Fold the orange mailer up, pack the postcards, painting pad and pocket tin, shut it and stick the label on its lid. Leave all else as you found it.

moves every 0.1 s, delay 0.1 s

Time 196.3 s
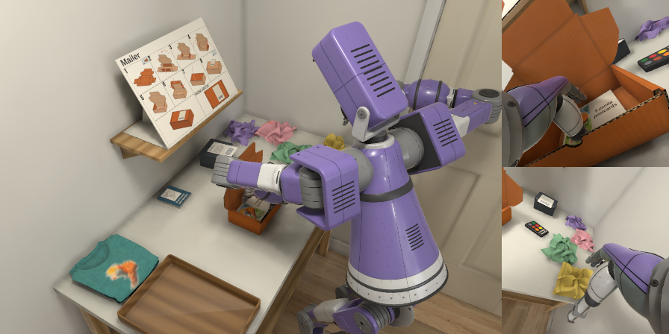C539 R610718576501600500429500570096t515487623i521606624m504606625r487607622e691659521 L508763513469593517583536456086t515505624i521404627m504404625r488403622e483690474

L500473500501500502500t500497500e496486502
L503463499500501499500e493478501
L507461497497501496500t499500500e491473500
L512457493494501491500t499502500i500496498e488470496
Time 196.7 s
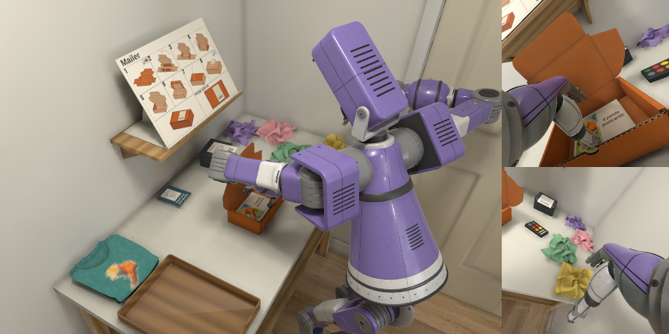C539 R610718576501600501429500570096t515487623i521606624m504606625r487607622e691659521 L509752513469594517582535456082t516501624i521404627m504404625r488403622e481685475

L514458492493502488500i500496498e488471492
L509476494i500496498
L503492498498500497500
Li501496498
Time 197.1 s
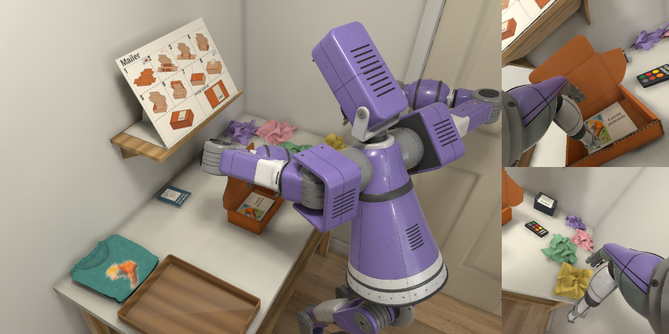C539 R609718576501600500429500570096t515487623i521606624m504606625r487607622e691659521 L514739510481598511585522452084t515503625i521404627m504403625r488403622e477675472

Li501496498
L500494500t500506499i500493498m500494500r500494500
L500473501500500499500t500511498i500488496m500488499r500490499e497474501
L500453501499500498500t500515494i500484493m500484495r500485495e495452500
